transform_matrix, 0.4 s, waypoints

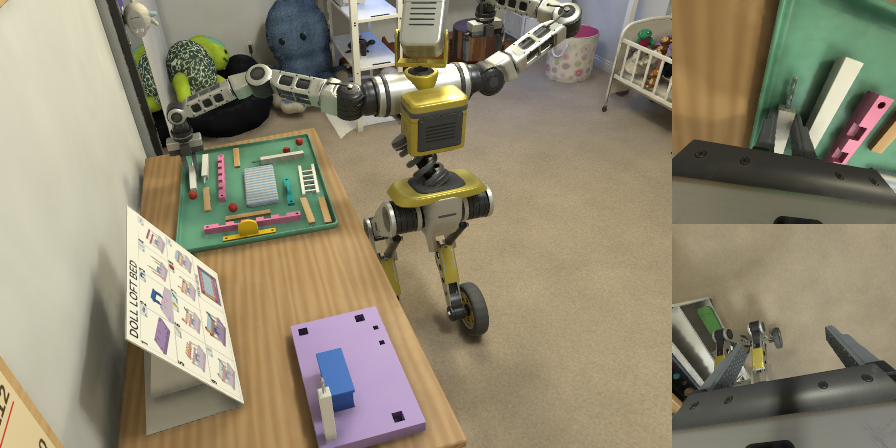R 320 -338 220, 0 0 -100, 0 -100 0, 110. L 230 747 21, 1 0 -100, 2 -100 0, 19. Base. Camera -1417 556 913, 79 -14 -60, -23 -97 -8
right matrix: 1.000 -0.001 0.000 0.320 -0.001 -1.000 0.000 -0.338 0.000 0.000 -1.000 0.220; gripper: 0.110
left matrix: 1.000 0.017 0.008 0.230 0.017 -1.000 0.002 0.747 0.008 -0.001 -1.000 0.021; gripper: 0.019
base: 0.000 0.000 0.000

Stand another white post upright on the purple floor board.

left matrix: 1.000 0.009 -0.004 0.235 0.009 -1.000 -0.002 0.744 -0.004 0.002 -1.000 0.048; gripper: 0.000
